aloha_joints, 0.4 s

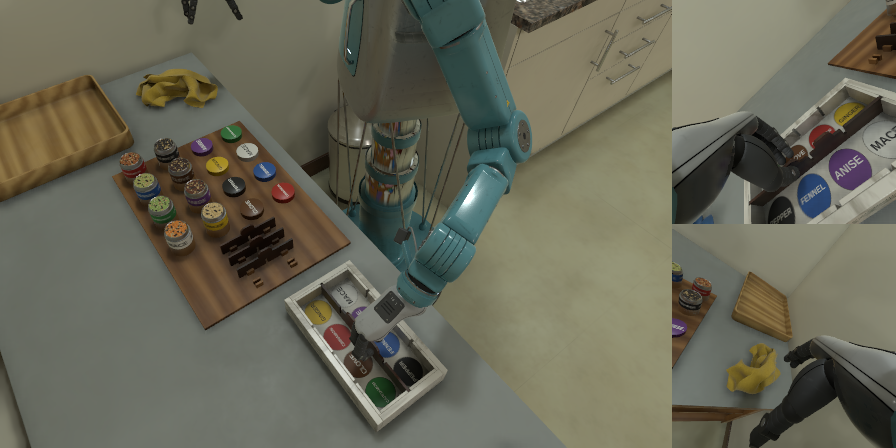R joints 16 21 -12 130 14 -100 23, 429 -228 209, 0 0 -100, 100 0 0, 96, tips 15 -12 123, 21 106 124, 4 106 125. L joints -29 11 61 105 49 -60 -25, 162 591 59, 3 0 -100, -86 -51 -3, 14, tips 15 -32 124, 21 -61 125, 4 -61 125. Torso joints 402. Base. Camera 266 938 841, -7 -61 -79, -99 12 0
[-0.501, 0.185, 1.066, 1.830, 0.856, -1.044, -0.433, 0.14, 0.015, -0.032, 0.124, 0.021, -0.061, 0.125, 0.004, -0.061, 0.125, 0.273, 0.369, -0.205, 2.269, 0.240, -1.747, 0.393, 1.00, 0.015, -0.012, 0.123, 0.021, 0.106, 0.124, 0.004, 0.106, 0.125, 0.402, 0.000, 0.000, 0.000]

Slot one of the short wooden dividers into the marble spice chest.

[-0.556, 0.267, 1.107, 2.021, 0.952, -1.234, -0.394, 0.14, 0.015, -0.032, 0.124, 0.021, -0.061, 0.125, 0.004, -0.061, 0.125, 0.271, 0.368, -0.206, 2.266, 0.238, -1.743, 0.393, 1.00, 0.015, -0.012, 0.123, 0.021, 0.106, 0.124, 0.004, 0.106, 0.125, 0.403, 0.000, 0.000, 0.000]
